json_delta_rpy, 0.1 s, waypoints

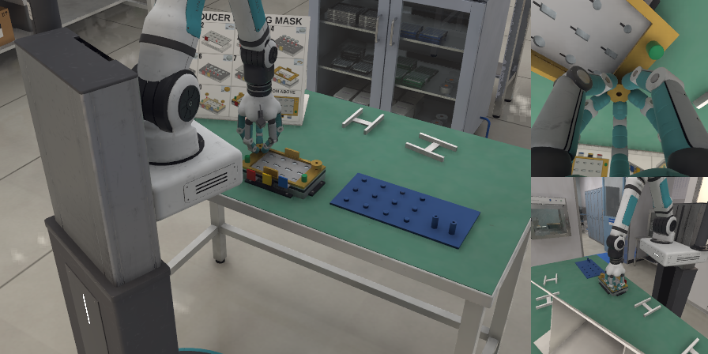R 409 154 53, 0 0 -100, 1 100 0, 20, tips 0 -18 146, 17 -5 146, 11 14 146, -11 16 146, -19 -5 146. Base. Camera -474 -977 919, 52 65 -56, 78 -63 -1

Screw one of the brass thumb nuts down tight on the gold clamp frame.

{"arm": {"position": {"x": 0.4, "y": -0.7, "z": 1.2}, "rotation": {"roll": -0.1, "pitch": 0.0, "yaw": -37.5}, "grip": 0.04, "thumb": {"thumb_x": 0.0, "thumb_y": 14.0, "thumb_z": -8.3}, "index": {"index_x": -18.4, "index_y": 5.9, "index_z": -12.1}, "middle": {"middle_x": -13.9, "middle_y": -15.1, "middle_z": -12.3}, "ring": {"ring_x": 12.3, "ring_y": -18.0, "ring_z": -12.5}, "little": {"little_x": 21.1, "little_y": 3.0, "little_z": -11.0}}, "base": {"forward": -0.1, "left": 0.4, "turn_left": 0.0}}
